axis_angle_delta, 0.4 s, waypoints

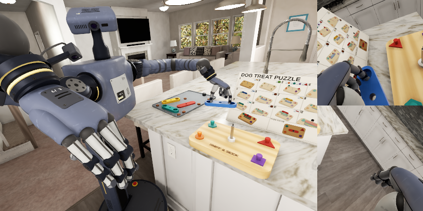R 366 -439 1233, 0 0 -100, 100 0 0, 96, tips 15 -12 123, 21 106 124, 4 106 125, -13 107 122, -28 104 102. L 567 231 1067, -1 -20 -98, -100 7 0, 50, tips 15 -2 125, 15 -89 126, 6 -45 63, -10 -42 56, -22 -42 51. Base. Camera 540 -584 1409, -35 85 -40, 94 34 -9

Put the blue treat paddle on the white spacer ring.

right position: 0.0 0.0 0.0
left position: 4.9 -15.6 0.6; rotation: -0.03 0.00 -1.00 18.5; gripper: 3.5; thumb: 0.1 -2.1 0.0; index: 0.1 1.9 -0.1; middle: 0.0 0.1 0.0; ring: 0.0 0.0 0.0; little: 0.0 0.0 0.0
base: 0.0 0.0 0.0
